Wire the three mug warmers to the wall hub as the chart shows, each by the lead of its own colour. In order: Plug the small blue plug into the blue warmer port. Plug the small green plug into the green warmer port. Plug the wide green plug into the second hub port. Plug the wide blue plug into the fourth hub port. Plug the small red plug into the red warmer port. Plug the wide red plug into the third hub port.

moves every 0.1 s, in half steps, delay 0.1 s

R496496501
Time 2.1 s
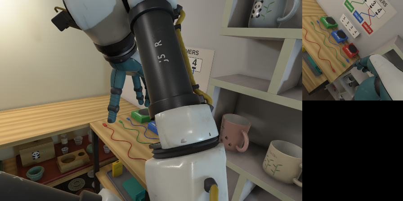C521 R489538335500600500549500587096t515488623i521606624m504606625r487607622l472604602e507544267

B502501504
B508503515
B516507530
B523511545
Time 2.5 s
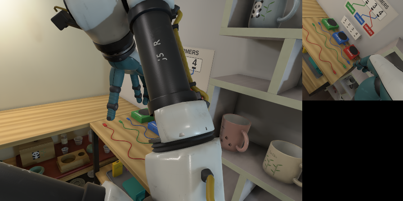C521 R487537339500600501547499588096t515488623i521606624m504606625r487607622l472604602e508544270

B529515557
B534517566
B537519572
B538520575
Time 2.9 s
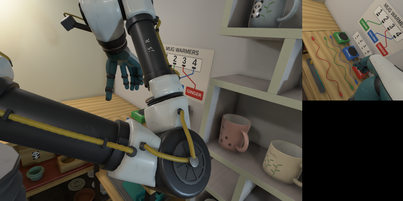C521 R478538365499600500534500594096t515488623i521606624m504606625r487607622l472604602e508545302

B537520574
B535518570
R497496497 B531516562
B526513551
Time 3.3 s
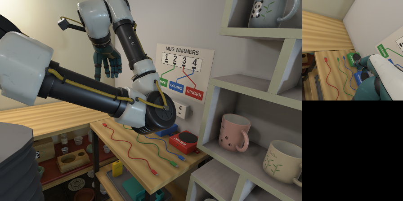C521 R455538404500600500510500599096t515488623i521606624m504606625r487607622l472604602e501544344

B519509538
B512505523
hold
hold
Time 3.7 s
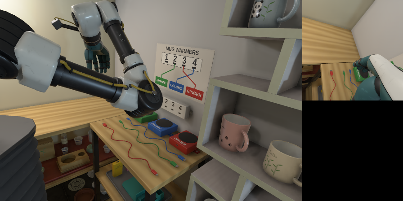C521 R443538417500600500501500600096t515488623i521606624m504606625r487607622l472604602e494543365

hold
hold
hold
hold
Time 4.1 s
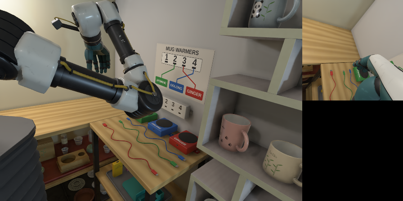C521 R444538417499600500501500600096t515488623i521606624m504606625r487607622l472604602e494544366

hold
hold
hold
Rm500497500
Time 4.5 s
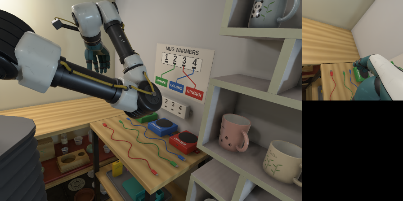C521 R444538417499600500501500600096t515488623i521606624m504606625r487607622l472604602e494544366

Ri498500500m500480498r500487501l500497502
Ri496500500m500453483r500460494l502476507
Ri495500500m502443459r502439468l506444494
Ri496500500m502459454r503448451l507438465
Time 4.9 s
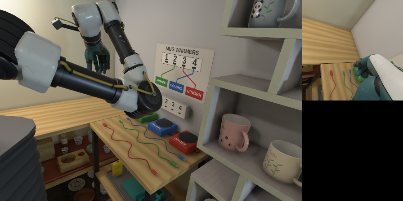C521 R444538417499600500501500600086t515488623i518605624m504572617r487580620l473590608e494544366

Rm502483466r502474452l505460454
Rr501494473l502489463
Rm500500495l500500487
Rl501500497
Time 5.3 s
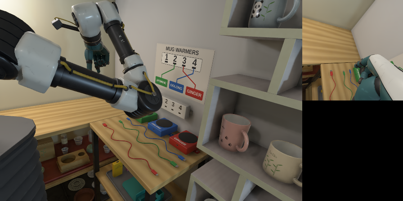C521 R444538417499600500501500600071t515488623i515605624m506544575r490540568l479538563e494544366

Rm500500499r500500499l501500498
R494496500501500503500l501500498
R489498501501502504500
R484500503501502509500l500501499
R479500506503504511500
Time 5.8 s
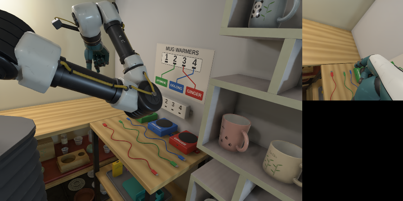C521 R443538417498600500501500600072t515488623i515605624m506544574r490540566l479538561e493544366

R477500507503504516500
R472498508504506520500
R468500508503508524500
R461500508501508528500
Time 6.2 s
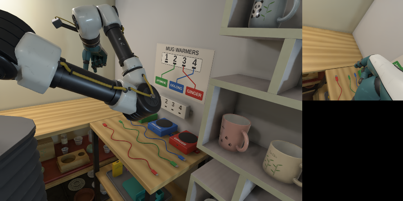C521 R439539419487599502504498600072t515488623i515605624m506544574r490540566l479539560e493546365

R456498511502508532500
R454496512501510534500
R452496512500512538500
R448494510498512544500
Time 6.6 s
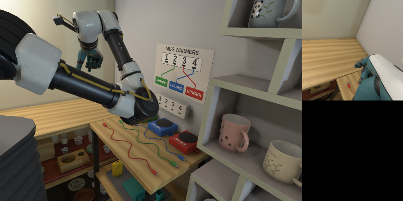C521 R430539421467594505511499599072t515488623i515605624m506544574r490540566l479539560e491549365

R449490508497514547500
R447486508496514551500
R447484508494514555500
R446480510491516558500
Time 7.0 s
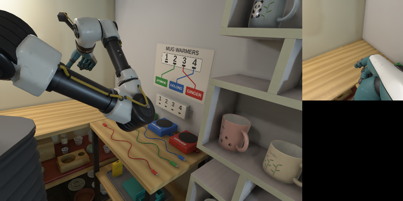C521 R419537424439579508520506598072t515488623i515605624m506544574r490540566l479539560e489554363

R449476508488518563500
R451472507484518566500
R460470508481516570500
R464464507478516573500
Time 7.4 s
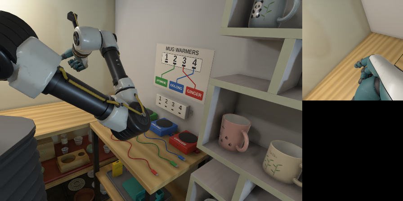C521 R408532426412546512525524594072t515488623i515605624m506544574r490540566l479539560e486560360

R472462510472516577500
R478460510469516580500
R488462511469516582500
R499460510467514586500
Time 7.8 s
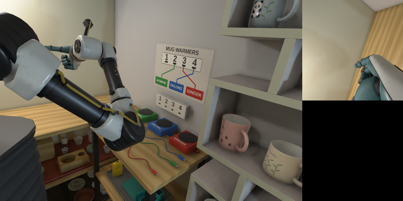C521 R403524428402504517517548586072t515488623i515605624m506544574r490540566l479539560e482566355

R510458509466512592500
R522452511464510596500
R534448511468506597500
R547442509474504599500
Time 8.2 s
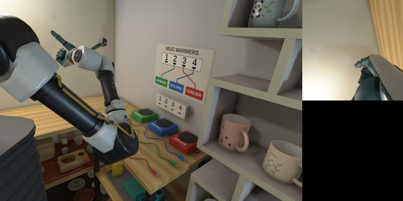C521 R405512431422446533482569570072t515488623i515605624m506544574r490540566l479539560e478572348

R559440505481502597500
R573436503488502595500
R585440503493504592500
R596450502495504591500
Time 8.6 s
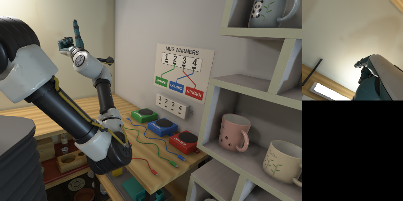C521 R419500434472415545440552561072t515488623i515605624m506544574r490540566l479539560e475576343

R604464503495506591500e473520487
R610482505495506593500e472518489
R613500503495508591500
R613520503493508590500
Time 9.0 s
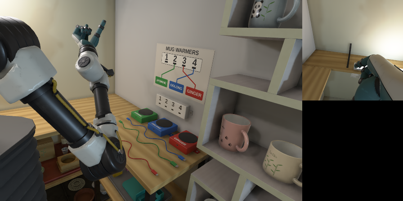C521 R443493435529418548421508561072t515488623i515605624m506544574r490540566l479539560e471579341

R613538503493510590500
R607558502491512590500
R599574501492514588500
R589586498491514585500
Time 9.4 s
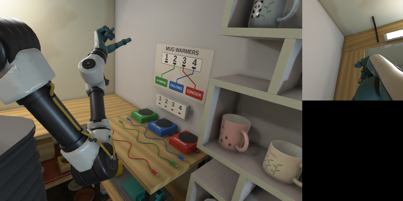C521 R469502435574453549434465566072t515488623i515605624m506544574r490540566l479539560e466582339

R577596496491514584500
R565606494491514584500
R553612492491516585500
R539614492491516584500
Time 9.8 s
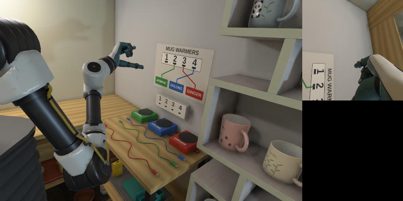C521 R486524435590507542470439574072t515488623i515605624m506544574r490540566l479539560e462584337

R522614490492516582500
R510612489491518579500
R499608485490520577500
R487602481489522572500
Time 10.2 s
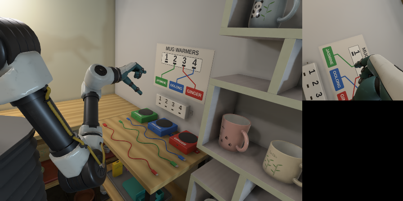C521 R492547433578553533509437577072t515488623i515605624m506544574r490540566l479539560e459585337

R478596478488522568500
R470588475486522563500
R466578476485522558500
R461568479486522554500
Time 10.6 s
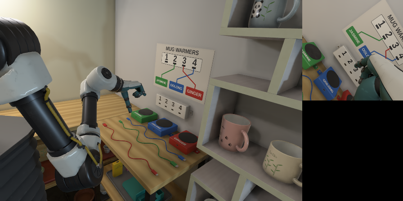C521 R487572428542589516552461576072t515488623i515605624m506544574r490540566l479539560e457586337

R461554485488520551500
R462538494491516546500
R465520503496514539500
R469508511498512533500
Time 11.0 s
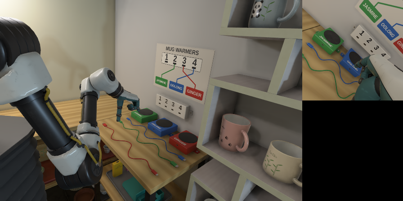C521 R478585424509599505571490570072t515488623i515605624m506544574r490540566l479539560e456586339

R472500514501510528500
R477494518503508524500
R482492517504506520500
R484488518504504518500
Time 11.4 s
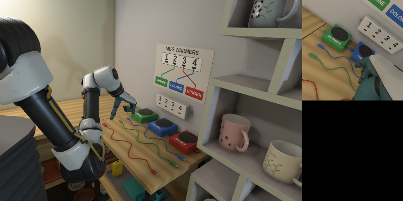C521 R473587427491599505576504565072t515488623i515605624m506544574r490540566l479539560e458585343

R486488516506504515500
R487488513504502512500
R488490511503502509500
R491490508502502507500
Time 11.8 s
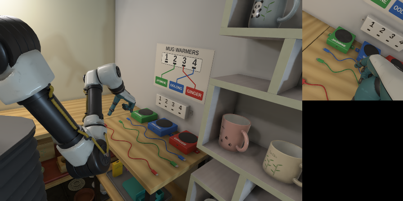C521 R469585431478597509577512563072t515488623i515605624m506544574r490540566l479539560e460583346

R494494504501502504500
R497496501501500503500
R498496499
hold
